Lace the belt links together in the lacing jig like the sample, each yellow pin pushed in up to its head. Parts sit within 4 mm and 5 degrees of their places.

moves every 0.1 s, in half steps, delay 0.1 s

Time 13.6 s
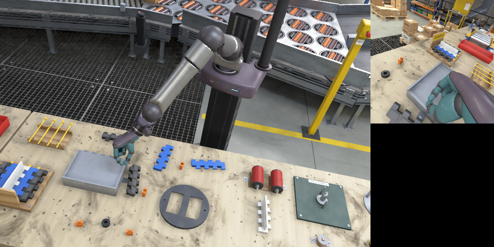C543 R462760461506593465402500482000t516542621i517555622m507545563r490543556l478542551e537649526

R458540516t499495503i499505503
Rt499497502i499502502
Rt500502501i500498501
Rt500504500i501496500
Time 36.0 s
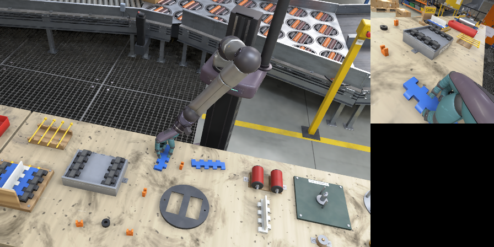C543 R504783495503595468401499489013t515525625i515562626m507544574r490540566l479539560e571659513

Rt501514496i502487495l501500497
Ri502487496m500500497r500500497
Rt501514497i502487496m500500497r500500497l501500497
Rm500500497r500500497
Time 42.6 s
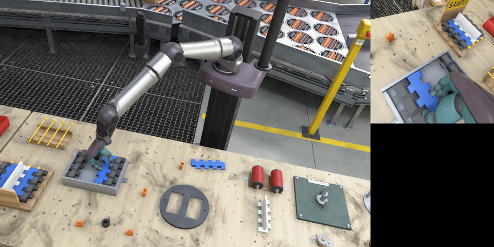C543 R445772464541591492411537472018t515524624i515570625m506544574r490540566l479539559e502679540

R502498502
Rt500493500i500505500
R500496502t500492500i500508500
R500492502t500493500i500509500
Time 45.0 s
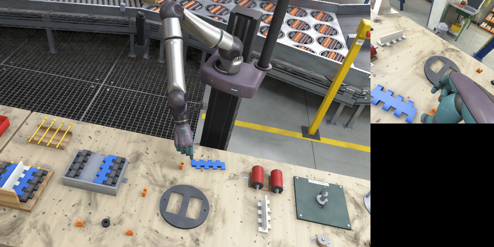C543 R535761485528596510512507401030t515516625i515578625m506544574r490540566l479539559e498650571

R604580527490456492500
R580580522492466494500
R554566516496478496500
R530544510498488498500
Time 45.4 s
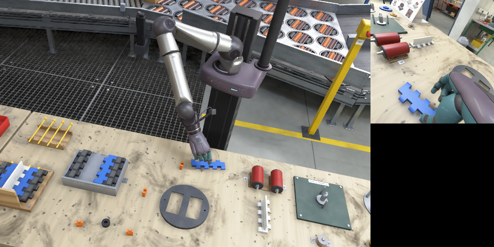C543 R552773489529595512536501407030t515516625i515578625m506544574r490540566l479539559e492665567

R514524506
hold
hold
hold
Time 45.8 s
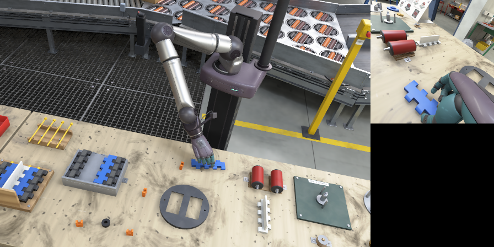C543 R554778490529595512539500408030t515516625i515578625m506544574r490540566l479539559e491671564

hold
hold
R500498500
R498498500
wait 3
R500500502t500503500i500498500
R502510502t500506500i500495500
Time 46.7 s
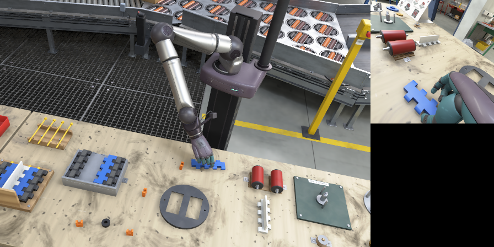C543 R554778490529595512539500408030t515516625i515578625m506544574r490540566l479539559e491671564

R502520502t500506500i500495500
R502528500498498502500t500505500i500494500
R502530500t500504500i500494500
R502522500t500504500i500494500
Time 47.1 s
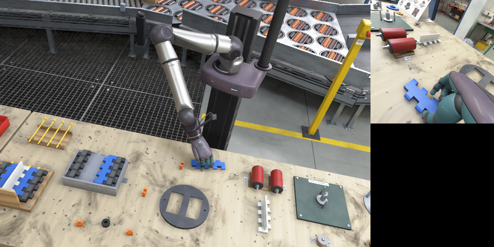C543 R554781490529595512539500408021t515522625i515573626m506544574r490540566l479539559e491673563

Rt500504500i500494500
Rt500505500i500494500
Rt500505500i500494500
Rt500501500i501494500
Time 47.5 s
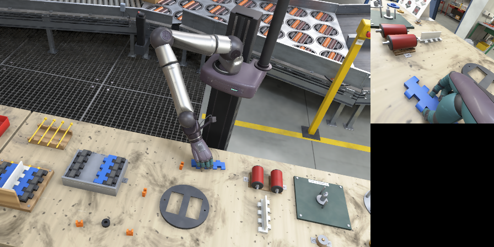C543 R554783489528595512540500408013t515527625i515566626m506544574r490540566l479539559e491675562

Rt500504499i500495499
Rt500509497i501491497m500500498r500500498l500500498
Rt501515496i502488496m500500497r500500497
Ri502488496m500500497l501500497
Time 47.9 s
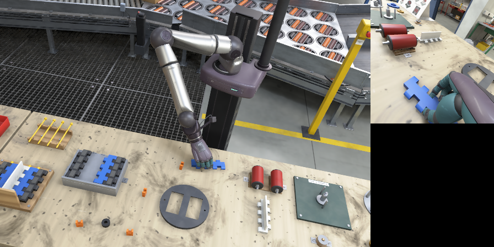C543 R554783489528595512540500408011t515527625i515564626m506544574r490540565l479539559e491675562

Rt502515496i502487496m500500497r500500497
Rm500500497r500500497l501501498
Rm500500497l500500498
R500494502t502514496m500500497r500500497l500500498
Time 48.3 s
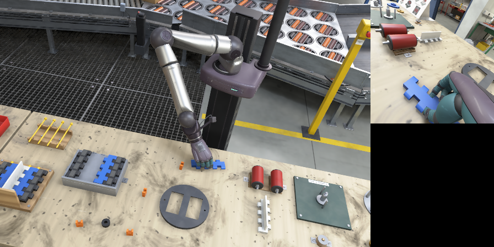C543 R554784489528595512540500408010t515528624i515563626m506544570r490540561l479539556e491675562

R500484502
R496466500500502500500m500500497r500501497l500501498
R492442500500504500500e502462524
R476418496500510500500m500500497l500501498
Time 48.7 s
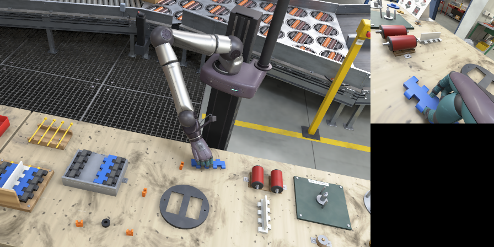C543 R554782489528595512540500408010t515528624i515563626m506544566r490540559l479540553e491674563

R458400494500518500500
R434394490500528500500m500501498r500501499l500501499
R412400486500538500500
R392418483500546500500
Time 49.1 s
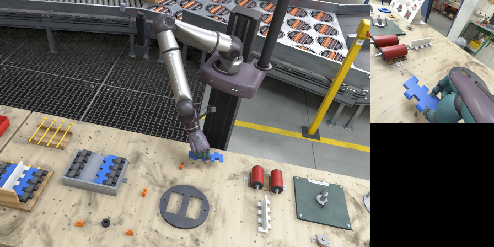C543 R548767488529595509531500405010t515529624i515563626m507544563r490541557l478541551e492662570

R374444479500554500500r500501499
R362466475500558500500
R354484475500562500500
R350492475498564500500
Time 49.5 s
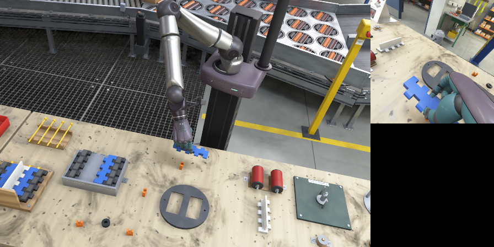C543 R528756484530595501502500400011t515529624i515563626m507545563r490542556l478542551e495652579

R350498475498564502500
R350498475500564502500
R350498473500564502500
R350496473500566502500
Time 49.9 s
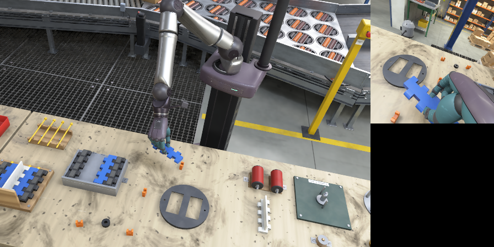C543 R503755479529595490466500406011t515529624i515563626m507545563r490542556l478542551e498647577

R350498473500566502500
R350496473500564502500
R350496473500564502500
R352498473500564504500
